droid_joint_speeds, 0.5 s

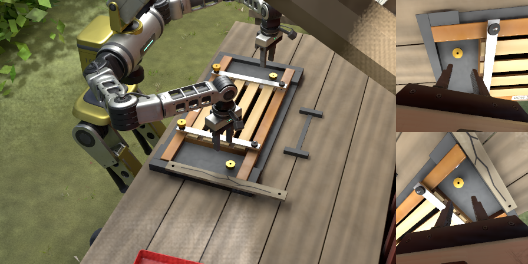R joints 112 48 -105 94 -76 90 -109, 469 -246 948, 0 0 -100, -45 -89 0, 43. L joints 97 47 -86 93 96 -99 28, 474 237 944, -1 0 -100, -30 -95 1, 43. Torso joints 323. Base. Camera 874 -1475 2130, -28 70 -66, 93 36 -1

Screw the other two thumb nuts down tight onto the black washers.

[-0.19, -0.07, -0.04, -0.23, -0.10, -0.15, -0.99, 0.61, -0.10, -0.05, -0.11, -0.20, -0.08, 0.18, 0.39, 0.61, 0.001, 0.000, 0.000, 0.000]
